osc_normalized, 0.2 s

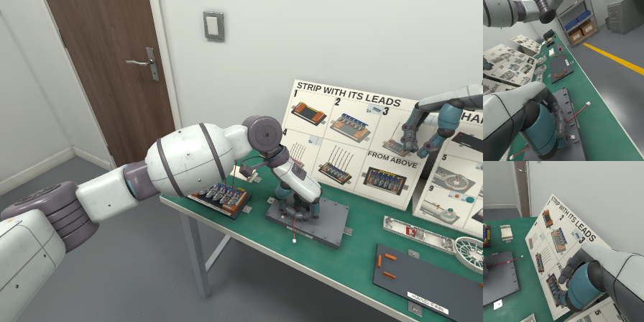R 764 -380 197, -24 20 -95, 94 31 -17, 15, tips 21 40 153, 30 75 154, 6 75 154. L 661 -95 25, 0 0 -100, 27 96 0, 0, tips 25 -50 133, 28 -65 135, 9 -54 85. Base. Camera 244 9 527, 79 8 -61, 10 -100 0

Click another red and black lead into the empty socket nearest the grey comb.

[0.000, 0.000, 0.000, 0.000, 0.000, 0.000, 0.76, 0.000, 0.000, 0.000, 0.000, 0.000, 0.000, 0.000, 0.000, 0.000, 0.002, 0.001, 0.065, 0.000, 0.000, 0.000, 0.99, 0.000, 0.000, 0.000, 0.000, 0.000, 0.000, 0.000, 0.000, -0.016, 0.000, 0.000, 0.000]
